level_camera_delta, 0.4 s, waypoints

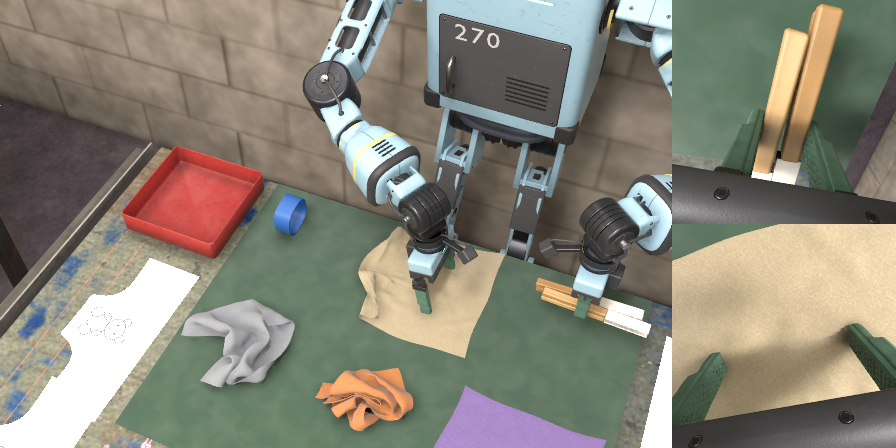R 153 1289 959, 16 98 -8, -45 0 -89, 108. L 402 1220 864, 1 100 1, 44 -1 90, 35. Base. Camera 2158, -3 75 66, 100 3 0

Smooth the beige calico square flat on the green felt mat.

R513501494501500499500 L500500500500500500495 B500500500
